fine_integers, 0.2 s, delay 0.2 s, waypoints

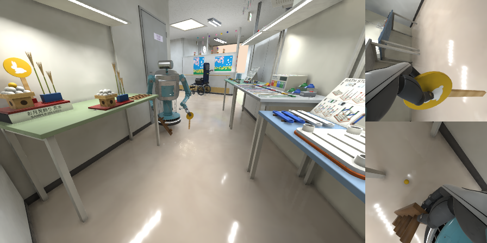R 319 -173 322, 33 70 -63, -33 -54 -78, 7, tips 15 31 124, 22 52 124, 5 54 124. L 372 312 347, -9 46 -88, -99 -16 2, 3, tips 14 -35 124, 19 -53 126, 3 -54 125. Base. Camera 2316 -211 1036, -91 19 -37, 21 98 -1
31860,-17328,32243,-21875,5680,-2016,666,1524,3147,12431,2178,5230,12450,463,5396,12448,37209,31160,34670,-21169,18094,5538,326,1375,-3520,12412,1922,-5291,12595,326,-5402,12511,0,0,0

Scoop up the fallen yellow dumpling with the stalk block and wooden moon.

31773,-17256,32375,-21793,5663,-2022,0,2093,6344,11111,1859,3062,11286,460,4769,12125,37173,31165,34667,-21173,18099,5532,0,1643,-5822,11510,1957,-3550,11821,428,-4520,12037,1648,3421,-1907
